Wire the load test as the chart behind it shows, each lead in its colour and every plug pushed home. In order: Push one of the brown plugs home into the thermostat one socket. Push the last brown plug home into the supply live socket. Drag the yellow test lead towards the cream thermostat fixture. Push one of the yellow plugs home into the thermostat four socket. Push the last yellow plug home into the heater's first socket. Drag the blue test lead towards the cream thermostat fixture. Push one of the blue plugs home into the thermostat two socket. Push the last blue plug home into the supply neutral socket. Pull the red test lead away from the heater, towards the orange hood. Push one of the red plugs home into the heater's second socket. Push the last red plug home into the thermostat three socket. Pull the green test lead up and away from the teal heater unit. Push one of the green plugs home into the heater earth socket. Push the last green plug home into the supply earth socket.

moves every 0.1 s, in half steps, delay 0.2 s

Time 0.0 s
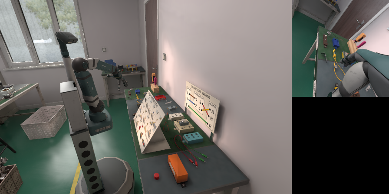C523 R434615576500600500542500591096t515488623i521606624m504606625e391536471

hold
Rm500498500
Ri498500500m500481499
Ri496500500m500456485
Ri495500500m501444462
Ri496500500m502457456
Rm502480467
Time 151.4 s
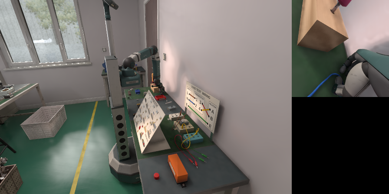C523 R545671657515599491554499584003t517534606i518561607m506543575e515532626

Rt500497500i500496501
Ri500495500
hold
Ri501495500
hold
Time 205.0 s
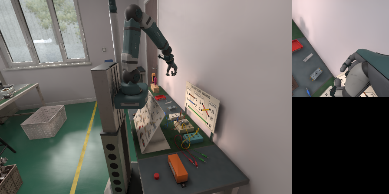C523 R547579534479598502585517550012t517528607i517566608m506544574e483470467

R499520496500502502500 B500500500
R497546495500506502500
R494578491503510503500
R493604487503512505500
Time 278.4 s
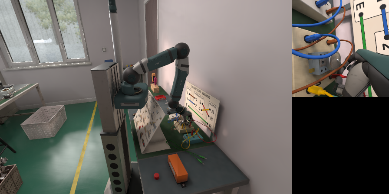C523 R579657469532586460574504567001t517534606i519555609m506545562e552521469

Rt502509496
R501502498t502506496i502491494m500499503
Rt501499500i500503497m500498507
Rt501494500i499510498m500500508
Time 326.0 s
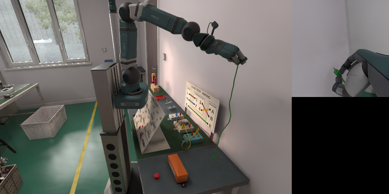C523 R593527389574565514517501402001t517535606i518558608m506545563e477469457

hold
hold
hold
hold
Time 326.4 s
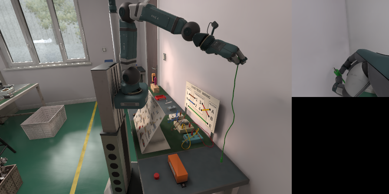C523 R593527389574565514517501402001t517535606i518558608m506545563e477469457

hold
hold
hold
hold
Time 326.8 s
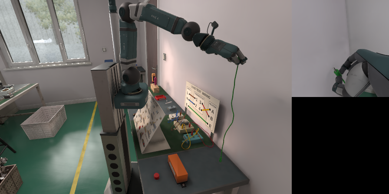C523 R593527389574565514517501402001t517535606i518558608m506545563e477469457

hold
hold
hold
hold
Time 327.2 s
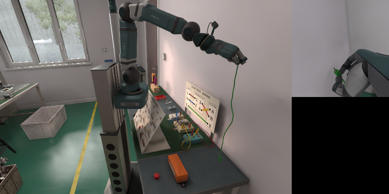C523 R593527389574565514517501402001t517535606i518558608m506545563e477469457

hold
hold
hold
hold
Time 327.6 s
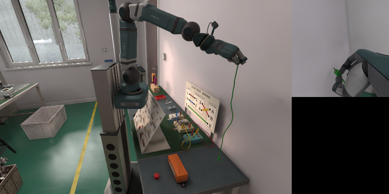C523 R593527389574565514517501402001t517535606i518558608m506545563e477469457

hold
hold
hold
hold
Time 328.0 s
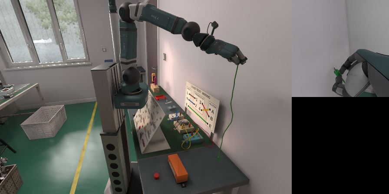C523 R593527389574565514517501402001t517535606i518558608m506545563e477469457

hold
R503506497
R504510493
R506516488
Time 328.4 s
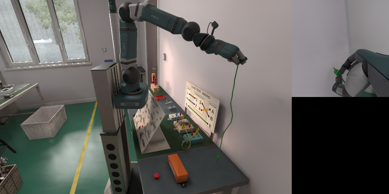C523 R593527389574565514517501402001t517535606i518558608m506545563e477469457

R507518488
R507522488500502500500
R505526486
R503528487
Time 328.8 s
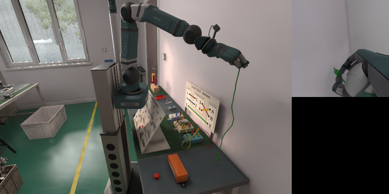C523 R594530386574566513517501401001t517535606i518558608m506545563e479469456

R499528488500502500500
R493528489
R487528489500502500500
R478530485499504502500
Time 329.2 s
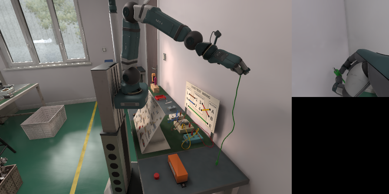C523 R595536384574566512515501401001t517535606i518558608m506545563e483470453

R469532481499504506500
R462534476500506508500
R452536472498506509500
R445538468498508511500
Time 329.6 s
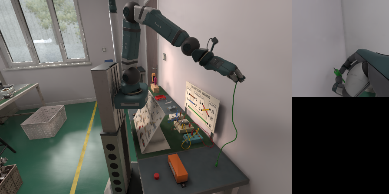C523 R589543380573568510513501401001t517535606i518558608m506545563e483470452

R443542466499508513500
R441548468499506513500t500505498i501494496
R441552468497506515500i502493496
R439558469498504517500t501506497i502492495
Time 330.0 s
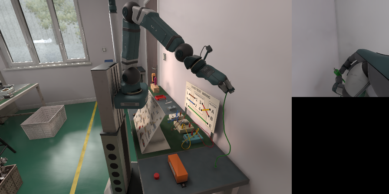C523 R579551375569573506508501400001t517535606i518558608m506545563e483470451

R440566471496502517500t501507497i502491494
R443574476496500519500t501508497
R450578481496496519500i501491494
R462584488494492520500
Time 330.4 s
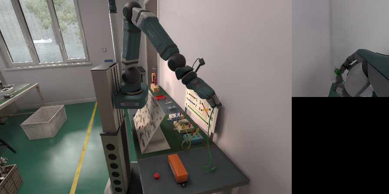C523 R565566368559581503506500400000t518536606i519557608m506545563e484471448

R472590494493486522500t500507497
R486592503493482522500
R500592510492478520500
R512592518490474519500t500505498i502492494
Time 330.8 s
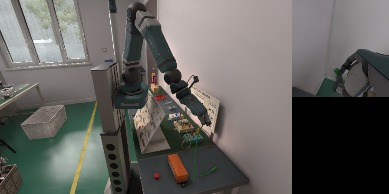C523 R558582366547588504512498401000t518536606i518557608m506545563e490473439

R520592522490472519500t499502500i501494496
R522590526490470517500i501495497
R527588527488470517500
R529586528488468517500
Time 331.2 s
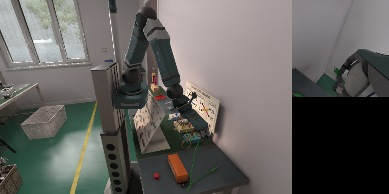C523 R560605370531595505534494406000t518536606i518557608m506545563e501480428

R530584532490468517500t500503499
R531580536489468515500t500504498i501494496
R532576540487466515500t500505497i501493495
R534570541487464515500t501506497i502492495
